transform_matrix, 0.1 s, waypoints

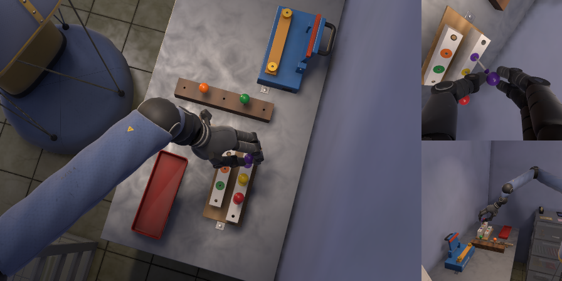R 827 74 950, 60 24 -77, 44 70 56, 17, tips 0 -21 176, 15 18 178, -15 20 178. Base. Camera 871 -126 2225, -11 14 -98, 81 59 -1
matrix: -0.670 0.440 0.597 0.827 0.672 0.702 0.236 0.074 -0.316 0.559 -0.766 0.950; gripper: 0.017; thumb: 0.000 -0.021 0.176; index: 0.015 0.018 0.178; middle: -0.015 0.020 0.178
base: 0.000 0.000 0.000

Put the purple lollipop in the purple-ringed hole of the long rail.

matrix: -0.677 0.443 0.588 0.827 0.670 0.702 0.242 0.073 -0.305 0.558 -0.772 0.932; gripper: 0.002; thumb: 0.000 -0.013 0.173; index: 0.015 0.013 0.176; middle: -0.015 0.012 0.175
base: 0.000 0.000 0.001
